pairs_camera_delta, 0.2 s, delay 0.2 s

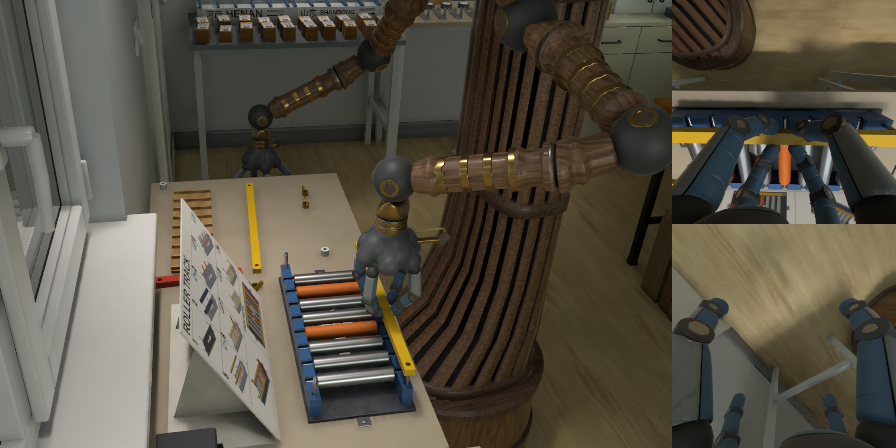R -253 -104 2480, -3 86 51, 35 49 -80, 195, tips 0 -110 179, 109 0 179, 0 109 179, -109 0 179. L 97 157 1445, -3 84 54, 83 32 -46, 27, tips 0 24 178, 23 1 178, -1 -23 178, -24 -1 178. Base. Camera 1753, 3 -86 -51

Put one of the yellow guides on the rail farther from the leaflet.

R: position x=+0 y=+0 z=+0 rotation rx=-0.1 ry=+0.0 rz=-0.1 index index_x=+0 index_y=+0 index_z=+0 middle middle_x=+0 middle_y=+0 middle_z=+0 ring ring_x=+0 ring_y=+0 ring_z=+0 | L: position x=+0 y=+3 z=+2 rotation rx=+0.0 ry=-0.4 rz=-0.3 grip=-15 thumb thumb_x=+0 thumb_y=-9 thumb_z=-4 index index_x=-13 index_y=-8 index_z=-7 middle middle_x=+8 middle_y=+12 middle_z=-6 ring ring_x=+12 ring_y=+9 ring_z=-7 | base forward=+0 left=+0 turn_left=+0.0
